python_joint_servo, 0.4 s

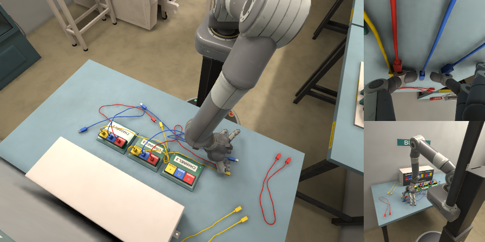R joints -26 58 -18 116 -84 -59 -57, 433 213 12, -21 53 -82, -97 -23 10, 27, tips 0 -28 158, 30 121 160, 0 23 160, -30 119 162. Torso joints 902. Base. Camera 779 136 839, -44 -20 -87, -43 90 1
arm.servo_j([-0.451, 1.012, -0.316, 2.028, -1.472, -1.033, -0.987])
arm.gripper.move(0.027)
arm.move_thumb(0.000, -0.028, 0.158)
arm.move_index(0.030, 0.121, 0.160)
arm.move_middle(0.000, 0.023, 0.160)
arm.move_ring(-0.030, 0.119, 0.162)
torso.move(0.902)
base.move(0.000, 0.000, 0.000)

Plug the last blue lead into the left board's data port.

arm.servo_j([-0.456, 0.989, -0.324, 2.051, -1.460, -1.038, -1.006])
arm.gripper.move(0.030)
arm.move_thumb(0.000, -0.029, 0.158)
arm.move_index(0.030, 0.126, 0.155)
arm.move_middle(0.000, 0.024, 0.161)
arm.move_ring(-0.030, 0.124, 0.158)
